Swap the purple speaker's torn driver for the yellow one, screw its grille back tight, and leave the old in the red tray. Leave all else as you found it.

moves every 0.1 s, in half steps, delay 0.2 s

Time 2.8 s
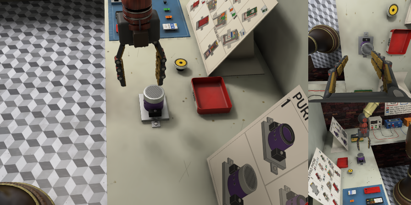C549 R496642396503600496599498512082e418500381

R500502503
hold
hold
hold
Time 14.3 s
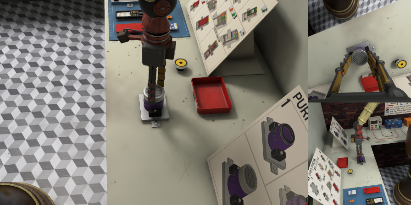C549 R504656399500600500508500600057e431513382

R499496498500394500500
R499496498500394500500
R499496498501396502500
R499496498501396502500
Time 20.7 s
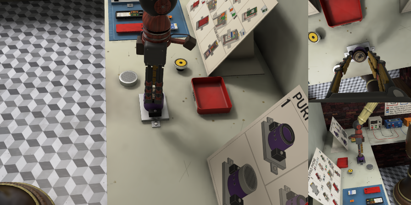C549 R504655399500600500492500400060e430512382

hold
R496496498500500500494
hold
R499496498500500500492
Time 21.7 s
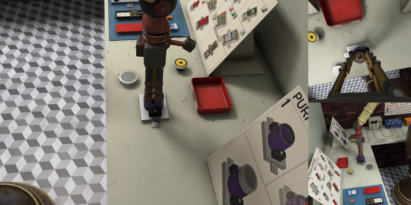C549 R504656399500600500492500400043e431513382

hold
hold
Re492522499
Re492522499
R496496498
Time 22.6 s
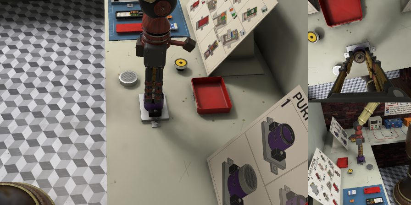C549 R504656399500600500492500400043e430514382

R521428504503500485500
R535450508507500474500
R547472511508500468500
R554488514508500465500
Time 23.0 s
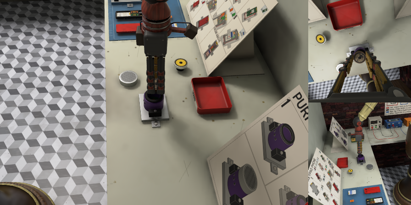C549 R507646400506600501492501400043e425507381

R559498517508500465500
R562498517510498467500
R552502515510498480500
R539504510508498491500
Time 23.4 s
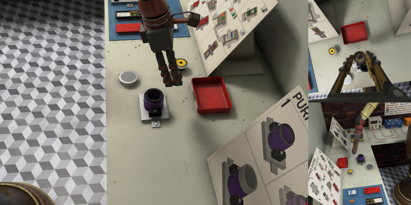C549 R517643402527596506494508401043e422505381

R532506508
R529506508506500498500
R530506509506500498500
R532508508506498498500
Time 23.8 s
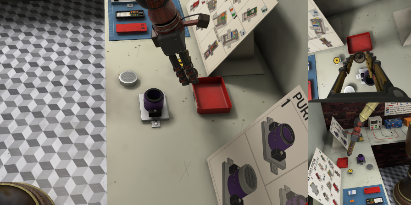C549 R528645406538592512496515401043e426510381

R532512508506498501500
R532516508507498502500
R532518508506498501500
R529522508506498501500
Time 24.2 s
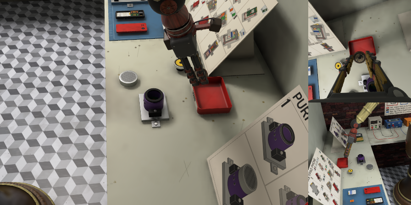C549 R535647408538591515497518402043e428519380

R527526509506500501500
R519526505506500501500
hold
R499498498
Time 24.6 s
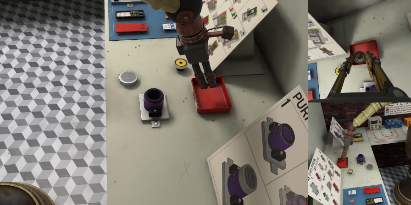C549 R542652410535592519497521402043e427540379

hold
hold
hold
hold
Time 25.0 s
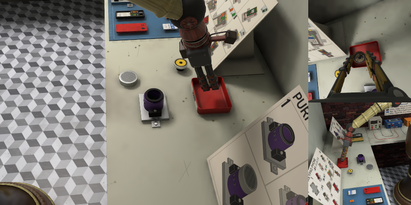C549 R544655411535591521497523403043e426546379

R503518498
R508538497
R503544498500502500500
R500530497
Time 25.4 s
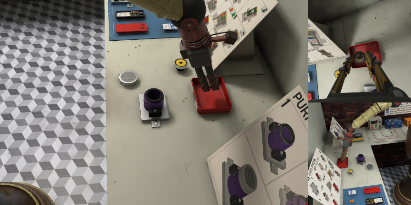C549 R545657411535591520497523403043e426548379

R496510498
R496498498
hold
R496498498500500500500
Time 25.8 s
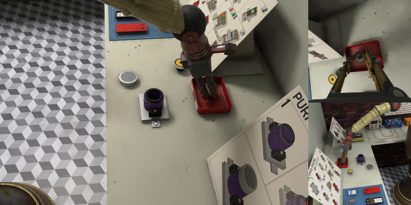C549 R546664411535591520496523403043e427554379

hold
hold
R496498498500500500515
hold
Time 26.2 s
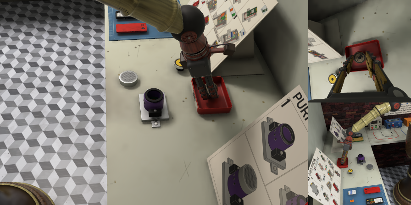C549 R545664411536591520496523403043e427554379

hold
hold
hold
R499494498
hold
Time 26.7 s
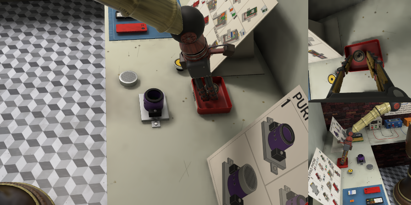C549 R545665411535591520496523403050e427554379

hold
hold
hold
R498494497
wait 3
R492466506
R485436517499498498500
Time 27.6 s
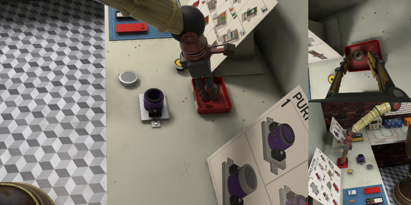C549 R545665411535591520496523403058e427554379

R474424538495494497500
R460440556490492497500
R453460573486490498500
R449478578484488502506
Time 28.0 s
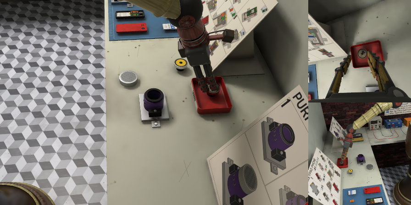C549 R544656413536591520497522403058e424546381

R455494569484488515500
R465502553486490524500
R472508542488492530500
R471508538489492531500
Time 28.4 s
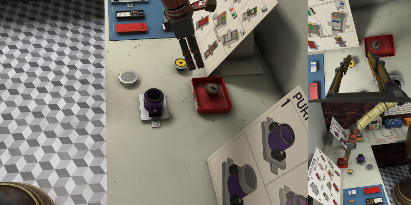C549 R533650431532594512506510401058e420541390

R473506531491494527500
R476508524491496525500
R481518515494496518500
R489528506496498514500
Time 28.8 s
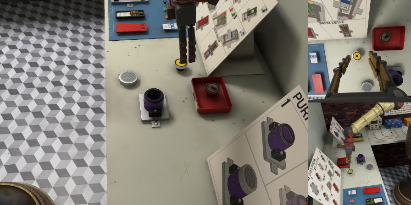C549 R528652439513599505509504401064e428546398

R494520499
Re529490511
Re523480510
R495494497500500500500
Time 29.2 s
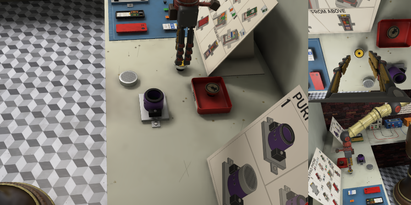C549 R525657442500600500511500401064e433554402

hold
hold
hold
hold
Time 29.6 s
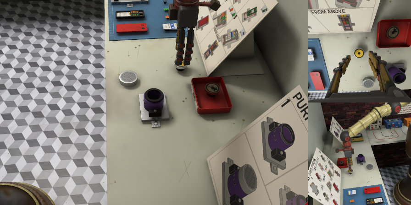C549 R526657442500600500511500401064e433554402

R500514500e515524506
R503532500500500500478e523530510
R503538500500500500500
R502528499
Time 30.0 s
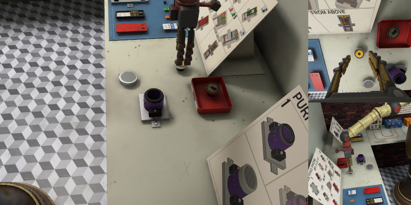C549 R526659442500600500511500401064e434554402

R496514498
hold
hold
R495496497500500500488
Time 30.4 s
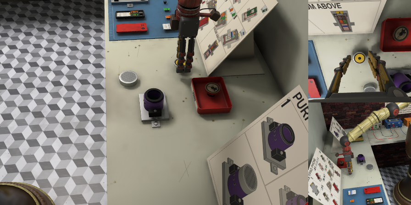C549 R527666442500600500511500401057e436558403

hold
hold
R498498497500500500492
hold
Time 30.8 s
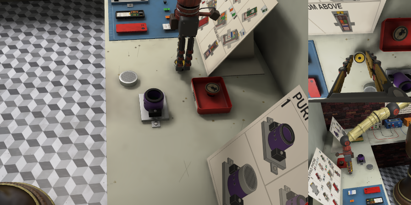C549 R527666442500600500511500401043e436558403

Re513492507
hold
Re509500505
hold
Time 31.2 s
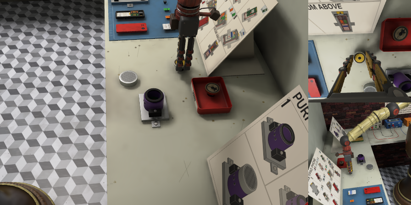C549 R527666442500600500511500401043e436557403

hold
R493462495
R490428487
R480412462502504499500
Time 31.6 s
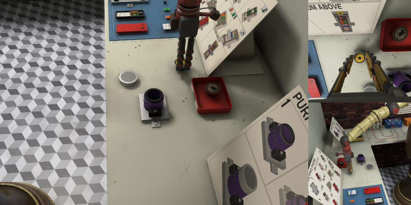C549 R527666442500600500511500401043e437556403

R461426431500508500500
R452446410500510500500
R449464403500512503500
R448478401498512504500
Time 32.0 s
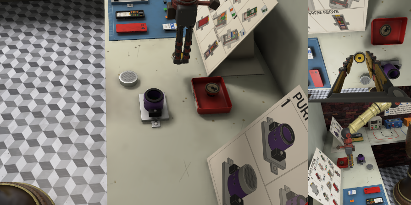C549 R524653437501600501509500400043e432538398

R449482403497512502500
R451488409498512501500
R455496416498510501500
R465506433498508501500
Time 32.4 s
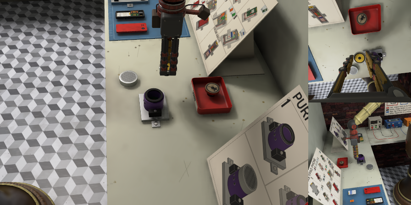C549 R512646414501600500499500400043e424523387

R477514455498506501500
R487510477
hold
R497496500500500500500
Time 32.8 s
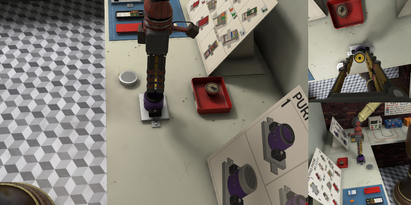C549 R505647400501600500493500400043e420518380

R496496498
R498498497
R498506497
R498516497
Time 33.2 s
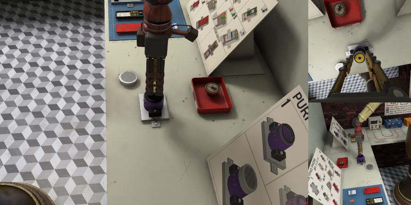C549 R505649399500600500493500400043e420518380

R497522500
R497520500
R497518500
R498514497
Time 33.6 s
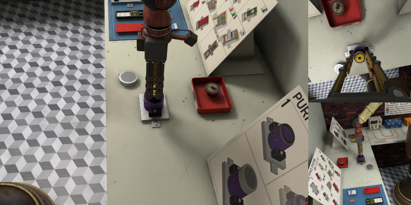C549 R505652399500600500493500400043e422521380

R498506497
hold
hold
R497498500500500500515
